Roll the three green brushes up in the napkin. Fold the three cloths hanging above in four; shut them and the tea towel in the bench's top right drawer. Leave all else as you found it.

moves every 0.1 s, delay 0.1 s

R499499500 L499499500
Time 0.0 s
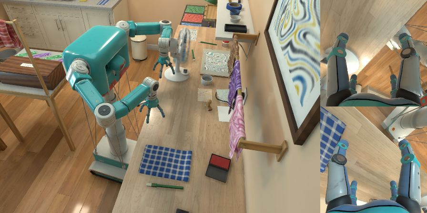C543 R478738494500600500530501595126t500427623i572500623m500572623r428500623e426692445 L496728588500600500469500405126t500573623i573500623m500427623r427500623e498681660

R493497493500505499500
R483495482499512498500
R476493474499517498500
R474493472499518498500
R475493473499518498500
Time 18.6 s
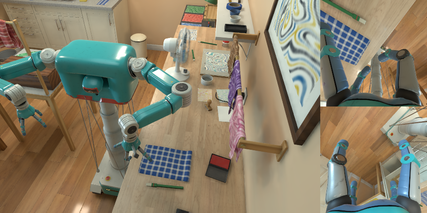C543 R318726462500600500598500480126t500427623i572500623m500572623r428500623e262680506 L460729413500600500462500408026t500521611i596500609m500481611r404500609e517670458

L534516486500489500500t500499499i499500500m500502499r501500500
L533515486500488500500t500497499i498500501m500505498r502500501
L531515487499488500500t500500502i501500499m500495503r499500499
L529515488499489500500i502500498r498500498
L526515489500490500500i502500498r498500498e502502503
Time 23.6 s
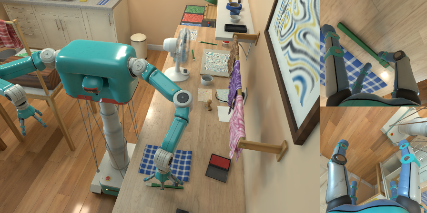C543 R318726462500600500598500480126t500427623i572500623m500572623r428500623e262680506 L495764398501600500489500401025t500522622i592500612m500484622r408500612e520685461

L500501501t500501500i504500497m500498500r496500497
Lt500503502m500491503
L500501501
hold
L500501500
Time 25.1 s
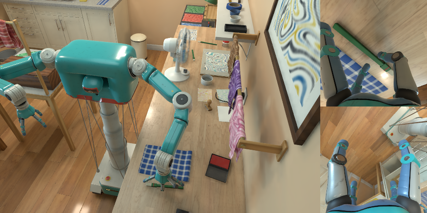C543 R318726462500600500598500480126t500427623i572500623m500572623r428500623e262680506 L495768397501600500489500401028t500521623i596500609m500479623r404500609e519687461

L500499501
hold
hold
L500501501t500498500m500504499
L500504501t500491496i497500502m500515493r503500502
L500505500t500498499i500500499m500504498r500500499
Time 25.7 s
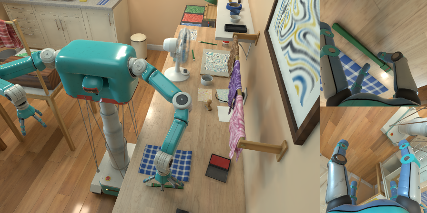C543 R318726462500600500598500480126t500427623i572500623m500572623r428500623e262680506 L495769398501600500489500401025t500520623i596500609m500481623r404500609e519687461

L500504500t500491496i498500502m500513494r502500502
L500504500t500502502i502500498m500494503r498500498
L500504501t500499500i500500501m500502500r500500501
L500503501t500505503i500500499m500491505r500500499
Lt500503502i502500498m500492504r498500498
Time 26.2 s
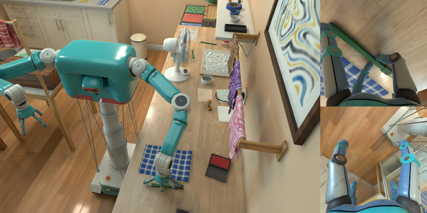C543 R318726463500600500598500480126t500427623i572500623m500572623r428500623e262680506 L495771398501600500489500401013t500515621i595500610m500488620r405500610e518689460

Li502500498m500494503r498500498
Lt500503502
Lt500498501m500501501
Lt500496501m500503501
Lt500496500m500504500
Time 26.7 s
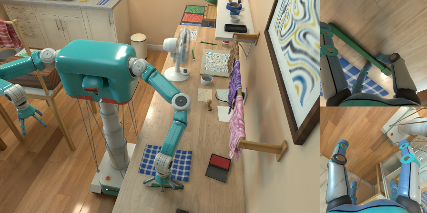C543 R318726463500600500598500480126t500427623i572500623m500572623r428500623e262680506 L495771397501600500489500401018t500515623i596500608m500484623r404500608e518689460

Lt500495500m500505500
Lt500495500m500505500
Lt500495500m500505500
Lt500497498m500504498
Lt500493495i497500503m500510493r503500503
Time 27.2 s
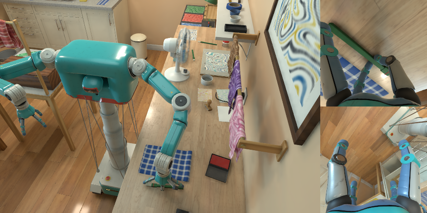C543 R318726463500600500598500480126t500427623i572500623m500572623r428500623e262680506 L495771397501600500489500401009t500511624i596500608m500488624r404500608e518689460

Lt500489493i495500504m500516490r505500504
Li495500504r505500504
Li495500504r505500504
Li495500504r505500504
Li495500504r505500504
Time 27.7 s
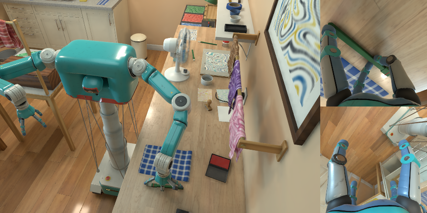C543 R318726463500600500598500480126t500427623i572500623m500572623r428500623e262680506 L495771397500600500489500401007t500510623i591500613m500489622r409500613e518689460

Li494500504r506500504
Li494500504r506500504
hold
L501496501i494500504r505500503
L501492501
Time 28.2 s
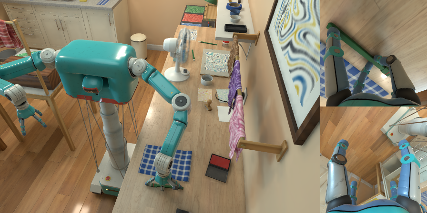C543 R318726463500600500598500480126t500427623i572500623m500572623r428500623e262680506 L495771397501600500489500401007t500510623i586500616m500489622r415500617e518689460

L500489501i496500502
L500489501
L499487501
L498486502i494500503r504500502
L498486502
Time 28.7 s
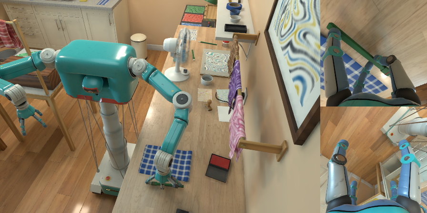C543 R318726462500600500598500480126t500427623i572500623m500572623r428500623e262680506 L495766397501600500489500401007t500510623i585500617m500489622r416500618e519687461

L499487502
L499486502i494500503r506500503
L499487502
L499491502
Li496500502r505500502
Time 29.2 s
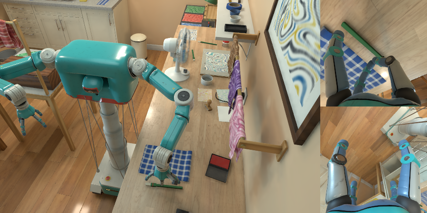C543 R318726462500600500598500480126t500427623i572500623m500572623r428500623e262680506 L494760398501600500489500401000t500505620i579500620m500496619r420500620e521683462

Lr504500502
Lt500500503i519500488m500498504r482500488
hold
Lt500498502m500500503r484500489
Lm500502501
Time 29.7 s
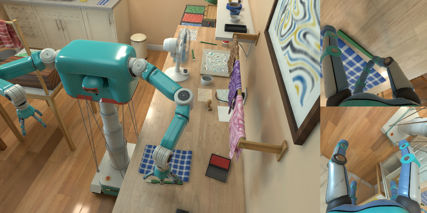C543 R318726462500600500598500480126t500427623i572500623m500572623r428500623e262680506 L494760398501600500489500401000t500506623i593500611m500493623r408500612e521683462

Lt500507504i499500501m500493504r501500501
Lt500525506i490500507m500470506r510500507
Lt500548504i482500512m500454504r518500512
Lt500555497i480500511m500446497r519500511
Lt500536495i486500507m500461495r514500507
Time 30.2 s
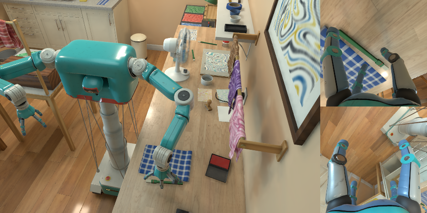C543 R318726462500600500598500480126t500427623i572500623m500572623r428500623e262680506 L494760398501600500489500401065t500540631i584500618m500461630r417500618e521683462

Lt500522494m500474493
Lt500512496
Lr501500501
hold
L500499501t500495500i494500501m500504500r506500501
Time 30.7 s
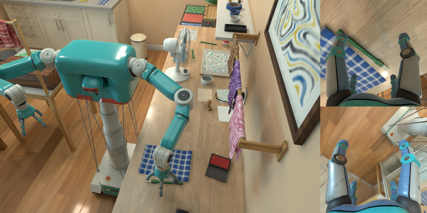C543 R318726462500600500598500480126t500427623i572500623m500572623r428500623e262680506 L494760398501600500489500401126t500574623i573500623m500428623r427500623e521683462

L500500501500502500500t500487500i487500500m500512500r513500500
L500500502500504500500t500488500i488500500m500512500
L500500502500506500500t500490499i489500499m500511499r510500499
L500501502500506500500t500494500i488500500m500511500r511500500
L500501502500506500500t500495500i488500500m500512500r512500500
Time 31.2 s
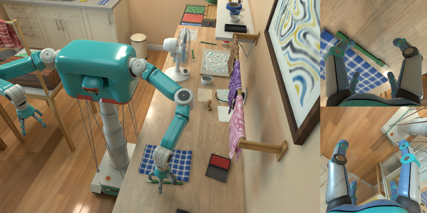C543 R318726462500600500598500480126t500427623i572500623m500572623r428500623e262680506 L494760399501600500483500401103t500559623i558500623m500442623r442500623e521683462

L500501502500506500500t500495500i487500500m500512500r512500500
L500500502500505500500t500494500i488500500m500512500r512500500
L500500502500505500500t500492500i488500500m500512500r512500500
L500500502499506500500t500491500i488500500m500512500r512500500
L500501502499506500500t500491500i488500500m500512500r512500500
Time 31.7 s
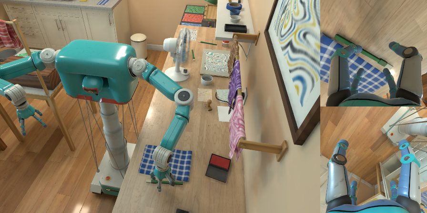C543 R318726462500600500598500480126t500427623i572500623m500572623r428500623e262680506 L494761399501600500473500404076t500549623i539500623m500460623r460500623e521683462

L500501503500506500500t500491500i488500500m500512500r512500500
L500501503500505500500t500488500i488500500m500512500r512500500
L500501502500505500500t500488500i493500500m500511500r511500500
L500500502500506500500t500487500i495500500m500506500r506500500
L500501502500506500500t500487500i496500500m500504500r504500500
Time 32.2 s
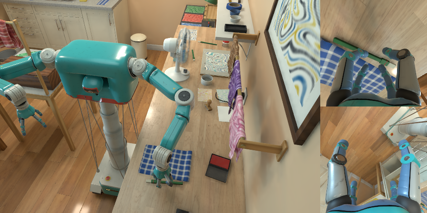C543 R318726462500600500598500480126t500427623i572500623m500572623r428500623e262680506 L494763400500600500463500407042t500532623i524500623m500477623r476500624e522684463

L500501502500506500500t500497499i495500499m500505499r505500499
L500501502500505500500t500495497i489500496m500510496r511500496
L500500502500505500500t500497499i498500499m500503499r503500499
L500500502500506500500t500493499i494500498m500506498r506500498
L500500503500506500500t500490498i491500496m500509496r509500496
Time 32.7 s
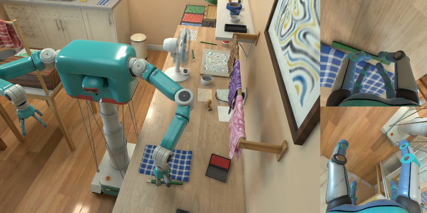C543 R318726462500600500598500480126t500427623i572500623m500572623r428500623e262680506 L494764401500600500453500412024t500522622i517500621m500484621r484500621e522684463

L500501503500506500500t500500501i504500502m500495502r495500502
L500501502500506500500
L500501502500506500500
L500500502500505500500
L500500502500505500500
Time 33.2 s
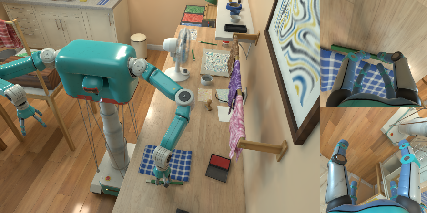C543 R318726462500600500598500480126t500427623i572500623m500572623r428500623e262680506 L494765402500600500444500417026t500520623i519500623m500481623r481500623e522685463

L500500502500506500500r499500500
L500501502500506500500
L500501502500505500500
L500501502500505500500
L500501502500506500500
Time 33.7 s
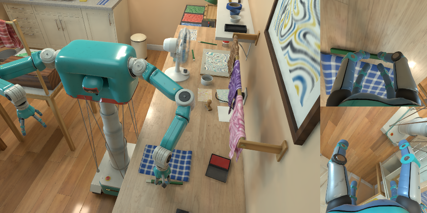C543 R318726462500600500598500480126t500427623i572500623m500572623r428500623e262680506 L494766402501600500436501423028t500521623i520500623m500480623r479500623e522685463

L500501503500506500500
L500500503500506500500
L500500502500505500500
L500501502500505500500
L500501502500506500500
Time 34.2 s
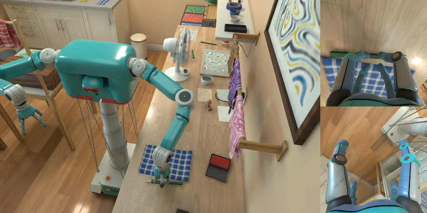C543 R318726462500600500598500480126t500427623i572500623m500572623r428500623e262680506 L493767403500600500428501430028t500521623i520500623m500480623r479500623e522685464

L500500502499506500500
hold
L500499501
hold
hold
L500501501
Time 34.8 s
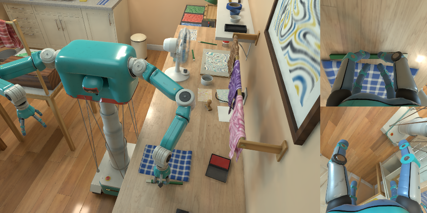C543 R318726462500600500598500480126t500427623i572500623m500572623r428500623e262680506 L493767403501600500424500435028t500521623i520500623m500480623r479500623e523685464

L500504501
L500505501
L500505501
L501505501
L501505501
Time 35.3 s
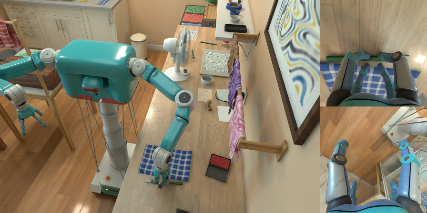C543 R318726462500600500598500480126t500427623i572500623m500572623r428500623e262680506 L493770404500600500424500435028t500521623i520500623m500480623r479500623e522687464

hold
L500500501
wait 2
Lt500496500i495500500m500505500r505500500
hold
Lt500496500i495500500m500505500r505500500
